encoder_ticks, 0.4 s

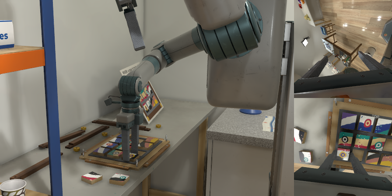R joints 66 44 -101 125 60 -79 -85, 425 -188 30, 0 0 -100, -15 -99 0, 59. L joints 157 16 -134 132 150 -99 75, 273 261 519, -41 65 -64, -1 -70 -71, 128. Torso joints 874. Base. Camera 35 999 539, 26 -94 -23, -96 -27 1
2804,2545,903,3474,2731,1151,1080,59,3836,2235,520,3548,3759,920,2904,128,874,0,0,2048

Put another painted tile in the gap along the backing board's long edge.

2802,2484,970,3501,2768,1065,1387,55,3836,2236,519,3548,3758,920,2903,128,874,0,0,2048
